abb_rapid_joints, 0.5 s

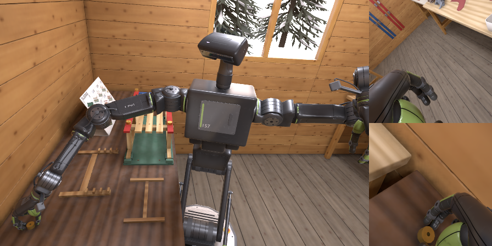R joints 75 60 -119 48 69 -35 78, 489 -666 18, -1 0 -100, 47 -88 0, 28, tips 15 26 124, 24 68 125, 6 68 125, -10 40 66, -21 39 59. L joints 156 82 -109 113 92 -100 38, 363 400 481, 1 1 -100, -99 -17 -1, 33, tips 16 -23 124, 24 -71 126, 7 -71 125, -10 -40 66, -21 -39 60. Torso joints 455. Base. Camera 963 -28 831, -87 -12 -48, -17 98 7
T_ROB_R: MoveAbsJ [75.0,60.5,-119.4,48.5,68.9,-35.0,78.2], vmax, fine, tool0;
T_ROB_R: g_MoveTo 27.8;
T_ROB_R: Set_thumb [14.6,25.5,124.1];
T_ROB_R: Set_index [23.8,68.3,125.4];
T_ROB_R: Set_middle [6.0,68.4,125.4];
T_ROB_R: Set_ring [-9.8,40.4,65.8];
T_ROB_R: Set_little [-21.4,39.0,59.2];
T_ROB_L: MoveAbsJ [155.6,82.0,-108.8,113.5,92.1,-100.2,38.1], vmax, fine, tool0;
T_ROB_L: g_MoveTo 32.6;
T_ROB_L: Set_thumb [15.6,-23.2,124.1];
T_ROB_L: Set_index [23.8,-71.0,125.5];
T_ROB_L: Set_middle [6.5,-70.5,125.1];
T_ROB_L: Set_ring [-9.9,-40.4,65.7];
T_ROB_L: Set_little [-21.5,-38.6,59.7];
Set_torso [455.2];
Set_base [0.0,0.0,0.0];

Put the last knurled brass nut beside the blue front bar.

T_ROB_R: g_MoveTo 18.4;
T_ROB_R: Set_thumb [14.6,28.8,124.1];
T_ROB_R: Set_index [23.8,60.3,125.5];
T_ROB_R: Set_middle [6.0,62.3,125.5];
T_ROB_R: Set_ring [-9.8,40.1,65.2];
T_ROB_R: Set_little [-21.2,39.0,59.3];
T_ROB_L: g_MoveTo 32.7;
T_ROB_L: Set_thumb [16.0,-23.4,124.9];
T_ROB_L: Set_index [23.8,-70.9,125.5];
T_ROB_L: Set_middle [6.2,-71.1,125.8];
T_ROB_L: Set_ring [-9.9,-40.6,65.0];
T_ROB_L: Set_little [-21.0,-39.1,59.3];
Set_base [0.0,0.1,0.0];
